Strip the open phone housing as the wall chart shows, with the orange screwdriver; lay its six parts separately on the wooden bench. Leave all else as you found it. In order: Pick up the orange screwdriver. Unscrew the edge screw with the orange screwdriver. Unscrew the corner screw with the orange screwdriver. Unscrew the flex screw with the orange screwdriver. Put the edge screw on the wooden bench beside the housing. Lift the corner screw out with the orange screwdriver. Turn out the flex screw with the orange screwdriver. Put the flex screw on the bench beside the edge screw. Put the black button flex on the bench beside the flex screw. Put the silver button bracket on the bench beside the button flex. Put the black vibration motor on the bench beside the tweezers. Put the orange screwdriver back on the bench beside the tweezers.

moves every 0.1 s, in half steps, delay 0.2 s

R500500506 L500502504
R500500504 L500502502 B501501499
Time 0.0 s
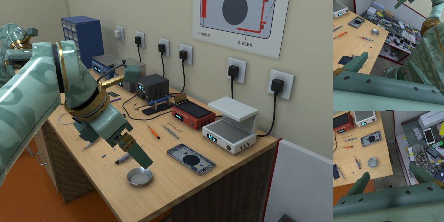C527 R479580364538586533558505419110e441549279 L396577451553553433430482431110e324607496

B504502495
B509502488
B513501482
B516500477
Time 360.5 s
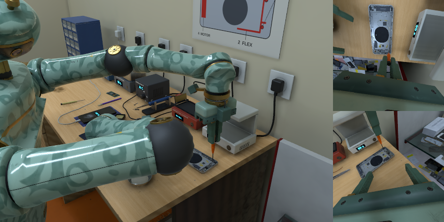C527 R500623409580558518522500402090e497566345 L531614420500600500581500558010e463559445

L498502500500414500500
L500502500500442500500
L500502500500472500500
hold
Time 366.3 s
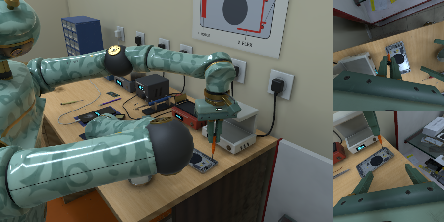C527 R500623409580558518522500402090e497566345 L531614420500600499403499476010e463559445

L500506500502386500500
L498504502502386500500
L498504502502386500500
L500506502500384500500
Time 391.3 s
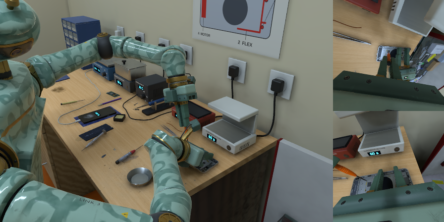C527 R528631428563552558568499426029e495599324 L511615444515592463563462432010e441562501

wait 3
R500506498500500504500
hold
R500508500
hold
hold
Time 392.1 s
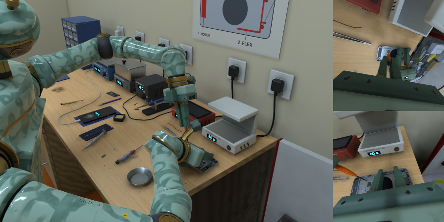C527 R528631428563552558568501426029e495599324 L511615444515592463563462432010e441562501

hold
hold
hold
hold
R500506500500500502471
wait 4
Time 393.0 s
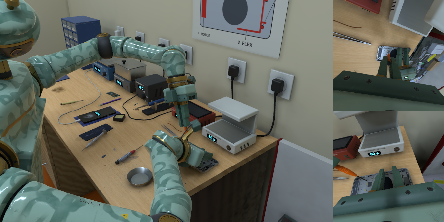C527 R528631428562552558568501427023e495599324 L511615444515592463563462432010e441562501

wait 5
L500504500
L500508500
L500510500
L500508500
hold
hold
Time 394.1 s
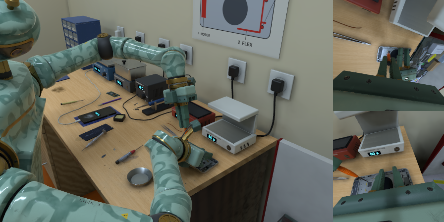C527 R528631428562552558568501427023e495599324 L511616444515592463563462432010e441562501

hold
R500504498498502502507
R500500498
R500498500
R500494500
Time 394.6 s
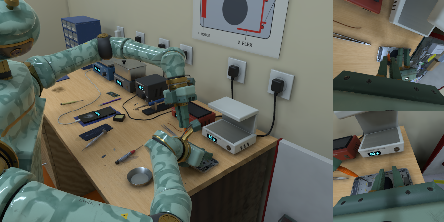C527 R528631428563552558568501426023e495599324 L511616444516591463563462432010e441563501

R500488500
R500482500
R500480500
R498480498
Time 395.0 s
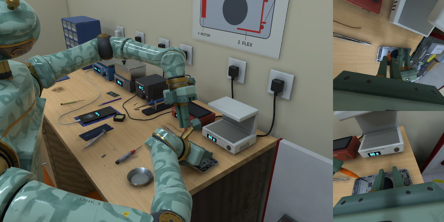C527 R528629428562553557567501426023e495598324 L511616444515591463563462432010e441563501

R486484493500502500500
R473490486500504502500
R465494478498506502500
R458498477498506502500
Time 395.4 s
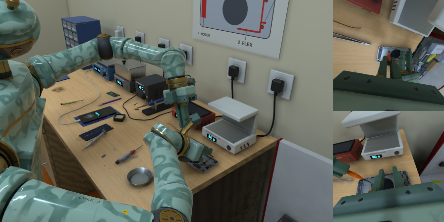C527 R526626428563553557567501426023e495596324 L511616444516591463563462432010e441563501

R454500475496508502500
R454500475496508502500
R456500477498508502500
R459504479498506502500
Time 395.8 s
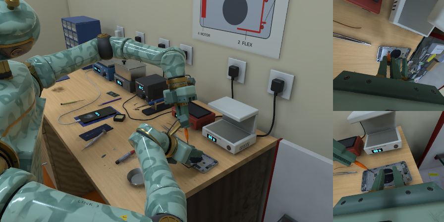C527 R518625423564555554563501423023e495597322 L511616444516591463563462432010e441563501

R469514484498504502500
R481524491
R492524497500502500500
R498518498
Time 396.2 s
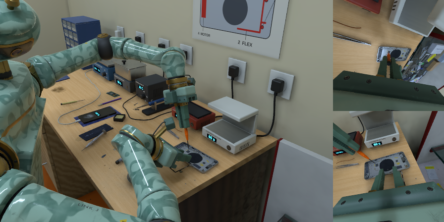C527 R510626418566556550560501420023e494600321 L511616444516591463563461432010e441563501

hold
hold
R500500500
hold
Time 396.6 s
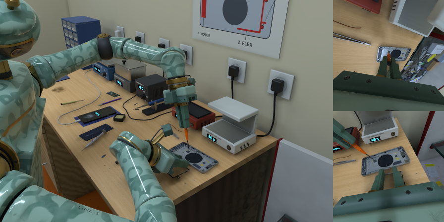C527 R509630418566556550559501420023e493602321 L511616444516591463563461432010e441563501

hold
R500502500
R500506500
R500506500
R500506500
R500506500
R500508500
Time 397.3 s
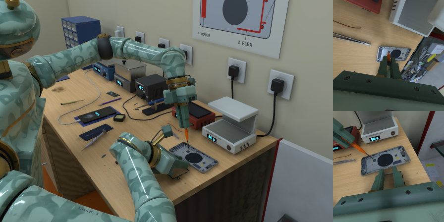C527 R509631418566556550559501420023e493603321 L511616444516591463563461432010e441563501

R500508500
R500500500 L500500500500500500500
hold
hold
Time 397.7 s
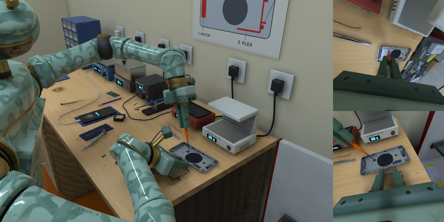C527 R509631418567555550559501420023e493603321 L511616444516591463563461432010e441563501

hold
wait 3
R500500500500500500510
hold
hold
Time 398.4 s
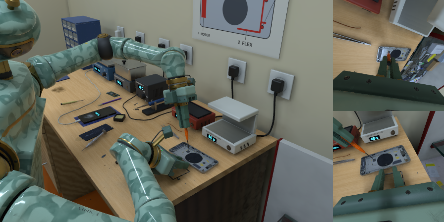C527 R509631418566556550559501420023e493603321 L511616444516591462563461432010e441563501

hold
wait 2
R500492500 L500492500
R500484500 L502486500
R500478502 L508482496504500504500
